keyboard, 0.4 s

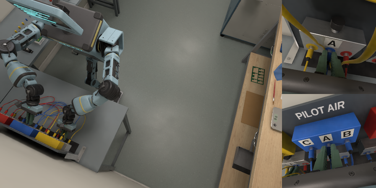R -683 1080 267, -31 58 -75, -92 1 39, 11. L -518 1216 194, -33 58 -74, -91 0 40, 11. Base. Camera 2174, 0 92 38, 100 0 0

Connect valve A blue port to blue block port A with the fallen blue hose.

R> a2 s5 k1 x10 L> s1 x10
